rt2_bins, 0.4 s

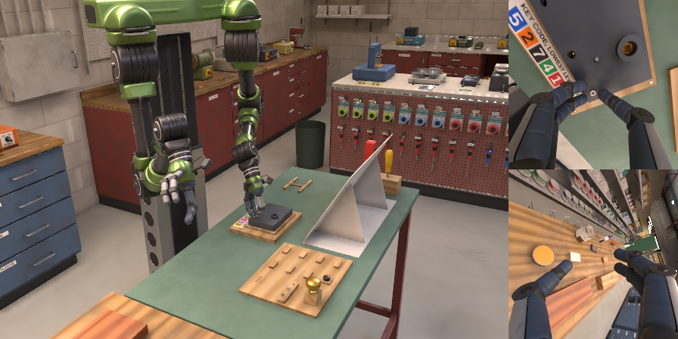R 500 -395 1260, 69 -62 -38, 0 -52 85, 60, tips 0 -39 145, 12 38 146, -12 38 146. L 199 147 935, 0 0 -100, 97 -26 0, 15, tips 0 15 146, 12 -17 146, -12 -16 147. Base. Camera 1337 -963 1760, -66 65 -38, 71 71 -3

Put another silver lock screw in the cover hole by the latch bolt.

0 128 128 128 128 128 128 133 128 128 128 128 128 128 128 128 128 127 127 146 128 128 128 226 128 128 128 128 128 128 128 128 128 128 128 128
